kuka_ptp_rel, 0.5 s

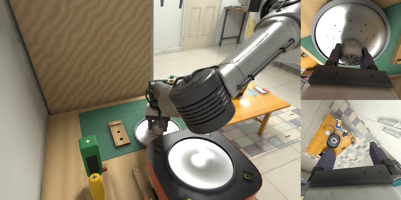R joints 102 65 -84 110 101 -98 133, 473 -339 411, 6 7 -100, 100 6 7, 94. L joints 63 56 -101 114 60 -67 -15, 393 269 34, 0 0 -100, 99 16 0, 52. Torso joints 406. Base. Camera 257 856 558, 23 -80 -55, -96 -27 -1

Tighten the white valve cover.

R: PTP_REL {A1 -0.05, A2 0.01, A3 -0.02, A4 0.03, A5 -0.04, A6 0.06, A7 0.00}
L: PTP_REL {A1 6.46, A2 -1.09, A3 -8.52, A4 -0.13, A5 1.33, A6 4.02, A7 -55.56}
L: GRIP(41.8)
